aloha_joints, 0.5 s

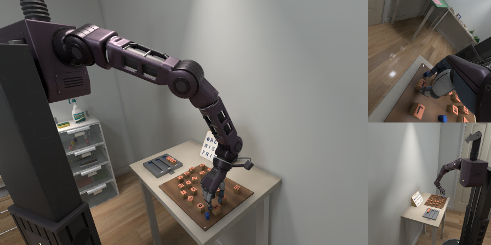R joints 26 69 -98 53 -56 61 -5, 119 -503 43, 0 0 -100, -87 50 0, 16, tips 12 19 104, 13 60 105, 5 36 62, -8 34 56, -18 33 49. Torso joints 893. Base. Camera -355 -658 491, 85 42 -30, 41 -91 -11
[0.457, 1.200, -1.716, 0.928, -0.978, 1.069, -0.088, 0.20, 0.012, 0.019, 0.104, 0.013, 0.060, 0.105, 0.005, 0.036, 0.062, -0.008, 0.034, 0.056, -0.018, 0.033, 0.049, 0.893, 0.000, 0.000, 0.000]

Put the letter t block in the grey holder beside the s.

[0.457, 1.195, -1.714, 0.920, -0.973, 1.072, -0.085, 0.20, 0.012, 0.019, 0.104, 0.012, 0.060, 0.105, 0.005, 0.037, 0.062, -0.008, 0.034, 0.055, -0.018, 0.033, 0.049, 0.893, 0.000, 0.000, 0.000]
